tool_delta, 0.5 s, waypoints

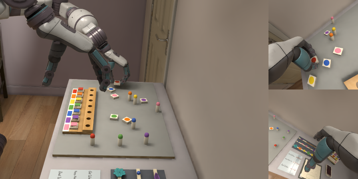R -126 333 705, 0 100 0, 100 0 7, 119, tips 21 -14 152, 30 130 154, 6 130 155. L -36 666 1455, 1 100 0, -100 1 2, 28, tips 21 -33 154, 33 -81 155, 9 -81 155. Base. Camera 722, 3 44 90, 100 -8 0

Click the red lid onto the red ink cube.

R500501501t500500500 L572625475499500492485t501488497i500505499m500506498 B500500500
